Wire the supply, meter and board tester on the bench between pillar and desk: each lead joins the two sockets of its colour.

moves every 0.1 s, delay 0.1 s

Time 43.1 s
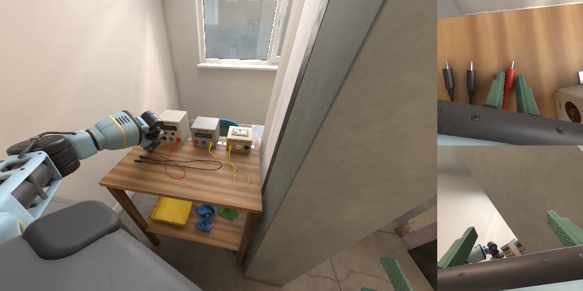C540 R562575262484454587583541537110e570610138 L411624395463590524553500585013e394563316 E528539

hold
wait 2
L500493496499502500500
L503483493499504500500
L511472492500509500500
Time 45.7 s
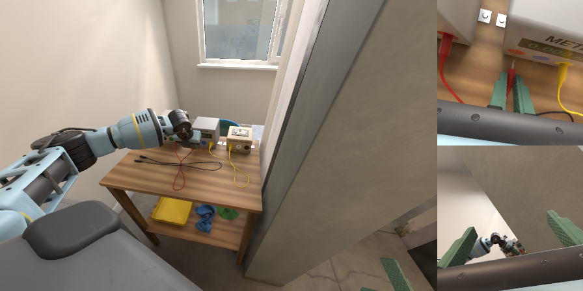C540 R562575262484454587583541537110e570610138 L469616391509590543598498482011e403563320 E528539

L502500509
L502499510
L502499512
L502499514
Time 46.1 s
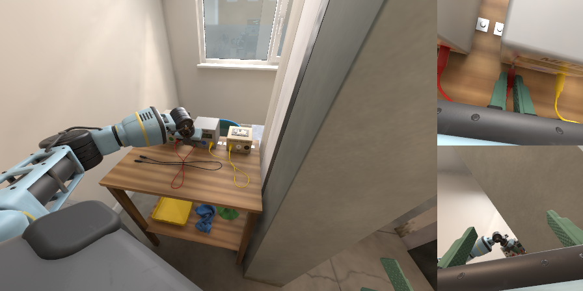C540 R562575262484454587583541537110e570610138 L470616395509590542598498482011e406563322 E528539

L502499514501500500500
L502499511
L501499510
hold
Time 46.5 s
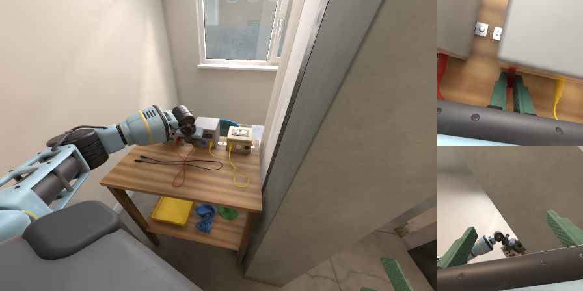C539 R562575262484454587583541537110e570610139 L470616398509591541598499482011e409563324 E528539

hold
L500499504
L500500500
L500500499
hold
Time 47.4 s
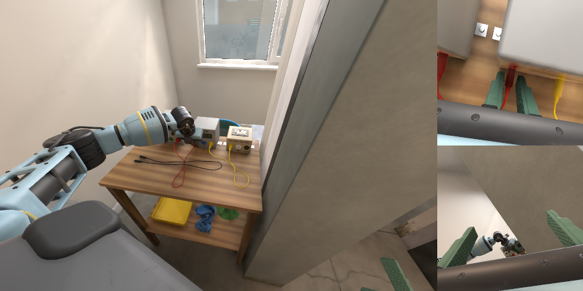C540 R562575262484454587583541537110e570610138 L470616396509590543598499482027e407563322 E528539

hold
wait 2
L499492495
L496483489500499500500
L488478485500494500500
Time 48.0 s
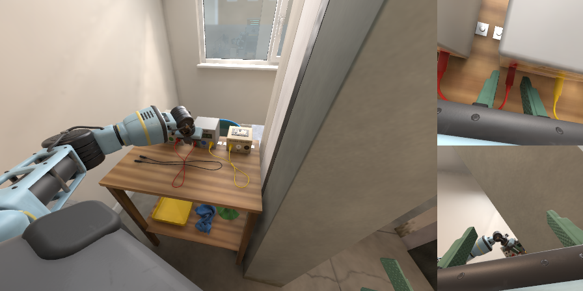C540 R562575262484454587583541537110e570610138 L470614395509590543598499482034e406562322 E528539

L479478483500488500500
L469486488499481500500
L461496493499474500500
L456500495499470500500
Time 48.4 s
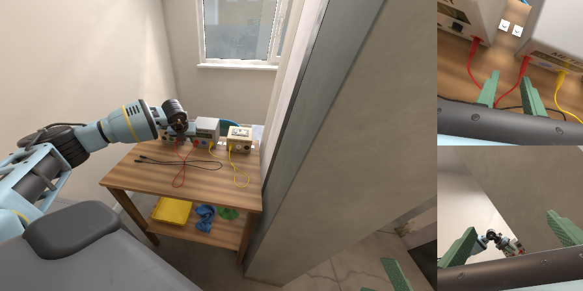C540 R562575262484454587583541537110e570610138 L461606389501590544600498500034e399559319 E528539

L452500495499468500500
L451500495499467500500
L451500494499466500500
L452500494499467501500
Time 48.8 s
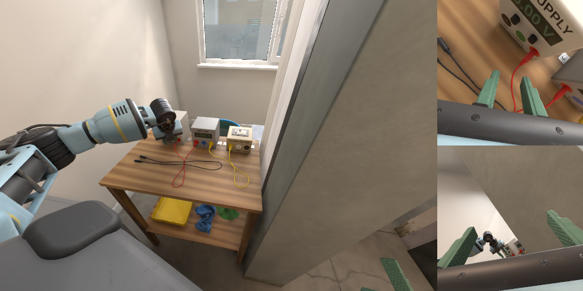C540 R562575262484454587583541537110e570610138 L440606387482591538589498546034e392558316 E528539

L453501494499468501500
L456502493500469500500
L460505493500473500500
L464514494499478500500
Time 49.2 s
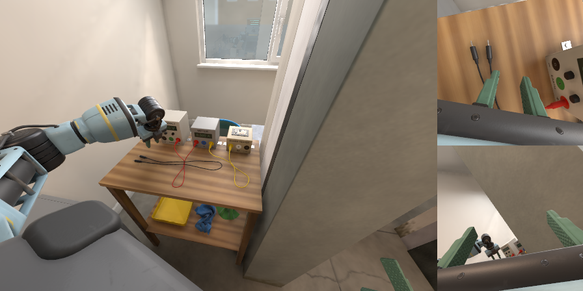C540 R562575262484454587583541537110e570610138 L420606384466591524556499583034e388557313 E528539

L470521496499483500500
L478520497500489501500
L487515498500494500500e497499498
L494508499500498500500
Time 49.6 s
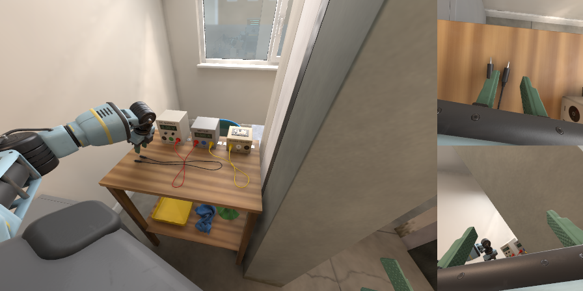C540 R562575262484454587583541537110e570610138 L406614382461591513532500595034e386558311 E528539

hold
hold
hold
L502506499500502500492
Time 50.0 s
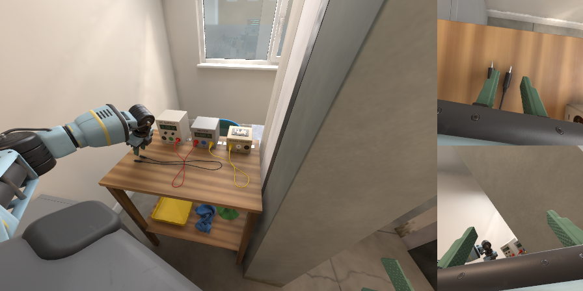C540 R562574262484454587583541537110e570610138 L405615382460591512530500595034e385557311 E528539

L503513498500503500500
L503517499500503500500
L503517499500503500500
L502514499
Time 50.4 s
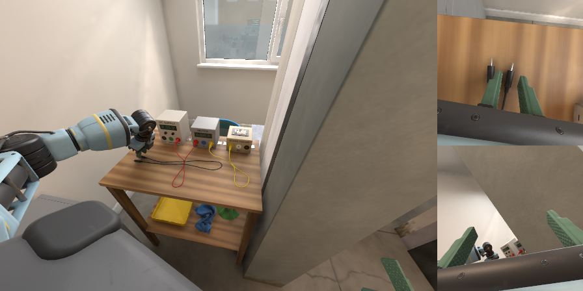C540 R562574262484454587583541537110e570610138 L406621381461591514534500594026e385559310 E528539

L501511499
L500506500
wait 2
L500503500500500500474
hold
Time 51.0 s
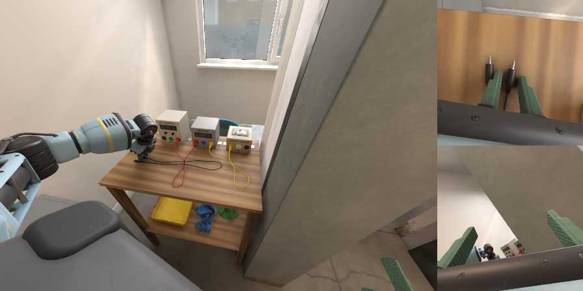C540 R562574262484454587583541537110e570610138 L406624381461591515534500594026e386560311 E528539

hold
hold
hold
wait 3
L502494502499503500500
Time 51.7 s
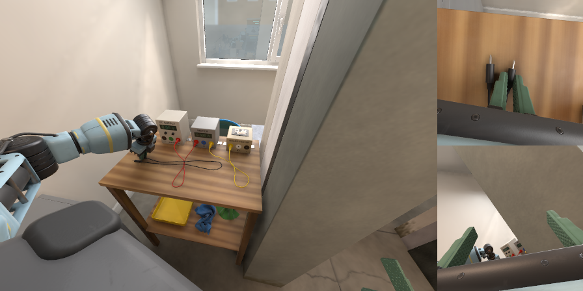C540 R562574262484454587583541537110e570610138 L406624381461591515534500594011e386560311 E528539

L504485504499506500500
L506475505500509501500
L508473505499514501500
L510480507499519501500
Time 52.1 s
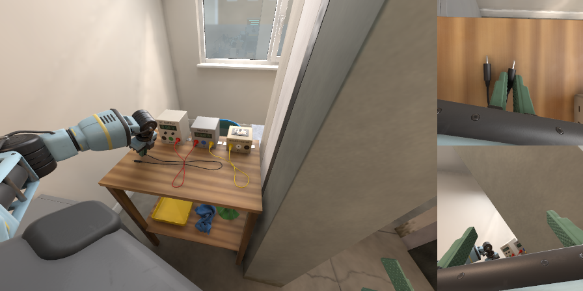C540 R562574262484454587583541537110e570610138 L408618382462591517542501591011e385558310 E528539

L510489508498524502500
L511496508498527503500
L512499508499530503500
L512500507499530502500
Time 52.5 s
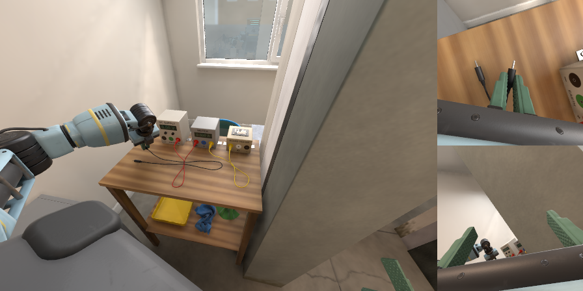C540 R562574262484454587583541537110e570610138 L413612386467590528571505570011e384556310 E528539

L512500507498530502500
L513500508498531503500
L513500508498530503500
L512501507499527502500
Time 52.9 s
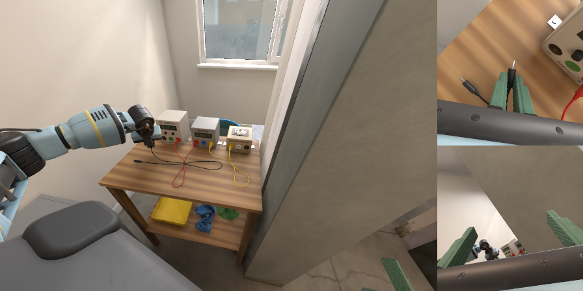C540 R562574262484454587583541537110e570610138 L418612389479590539595509530011e382556308 E528539

L510502508499524502500
L508504510499520502500
L507506513499516502500
L505508514500511501500
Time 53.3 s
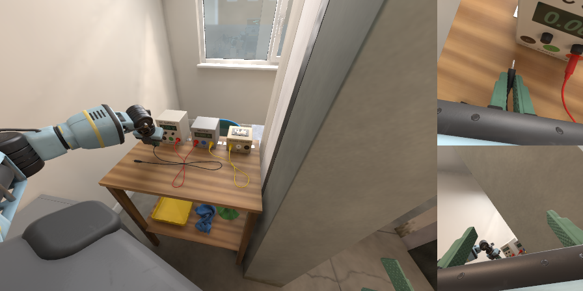C540 R562574262484454587583541537110e570610138 L423613393491590543599513494011e382556308 E528539

L503507512501507500500
L501504506
hold
hold
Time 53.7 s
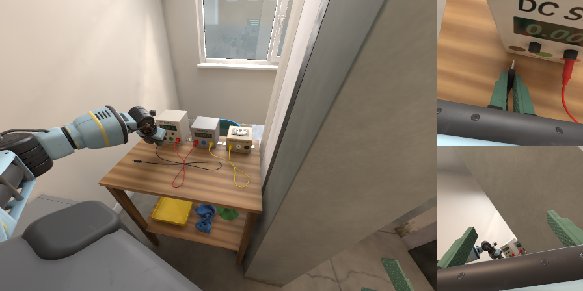C540 R562574262484454587583541537110e570610138 L424616397495590544597514482011e384557310 E528539

L501499505499500501500
L502499510
L503500510499500500500e509498507
L502500509
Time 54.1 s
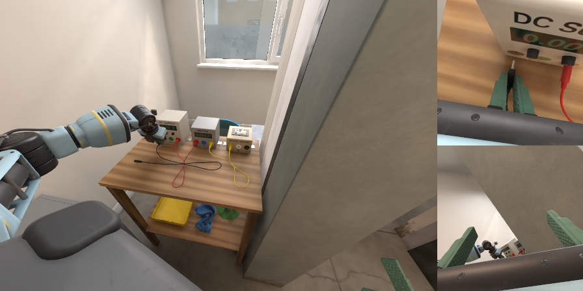C540 R562574262484454587583541537110e570610138 L425615400495590543597514482011e387558311 E528539

L501499511
L502500513
L503499514
L503499514
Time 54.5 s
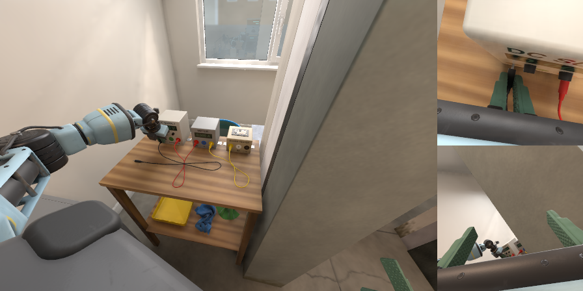C540 R562575262484454587583541537110e570610138 L426616404495591542597514482011e391558315 E528539

L502499513
hold
hold
hold
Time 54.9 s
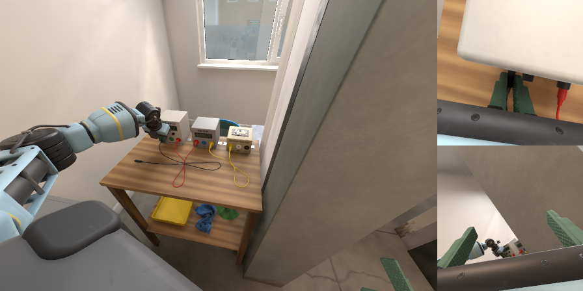C539 R562575262484454587583541537110e570610138 L426616406494592540597514482011e393559317 E528539

L500499505
L500500500
L500500499
hold
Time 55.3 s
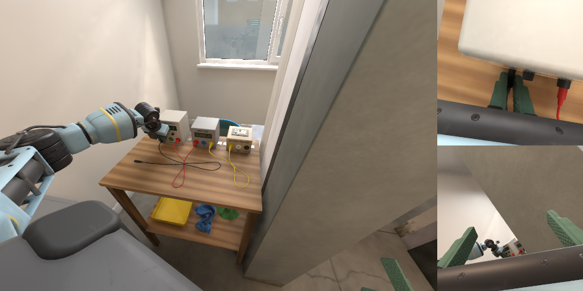C540 R562575262484454587583541537110e570610138 L426616405495591542597514482011e392558315 E528539

hold
L500500500500500500523
hold
hold
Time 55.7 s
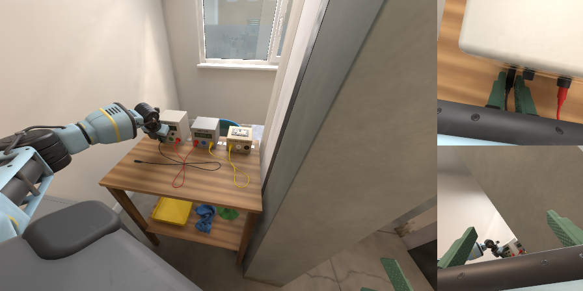C540 R562575262484454587583541537110e570610138 L426616405495590542597514482022e391558315 E528539

hold
L500500500
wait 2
L499492495
L498484489
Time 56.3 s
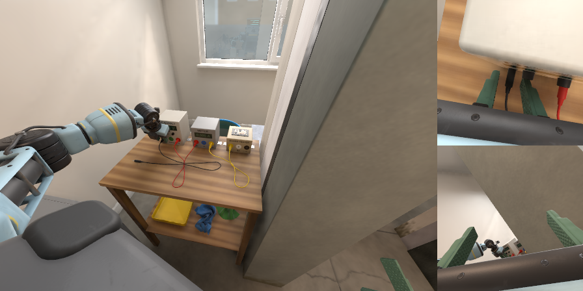C540 R562575262484454587583541537110e570610138 L426616405495590542597514482034e391558315 E528539

L495478483501496500500
L492478480501490499500
L490484482501483498500
L488493485501477498500
